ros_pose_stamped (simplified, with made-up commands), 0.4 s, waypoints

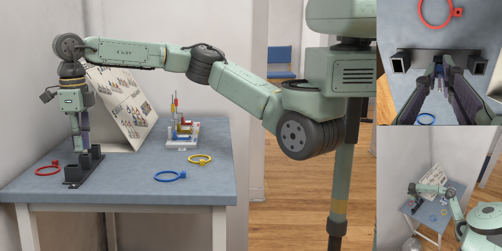R 782 -91 73, -2 0 -100, 2 -100 0, 11. Base. Camera 420 823 369, 8 -96 -26, -100 -8 -2
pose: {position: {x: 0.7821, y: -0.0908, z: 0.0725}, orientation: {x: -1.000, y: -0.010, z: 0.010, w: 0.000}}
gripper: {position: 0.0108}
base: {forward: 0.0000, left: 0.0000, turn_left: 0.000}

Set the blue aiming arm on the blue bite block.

pose: {position: {x: 0.7804, y: -0.0933, z: 0.1258}, orientation: {x: -1.000, y: -0.011, z: 0.010, w: 0.000}}
gripper: {position: 0.0000}
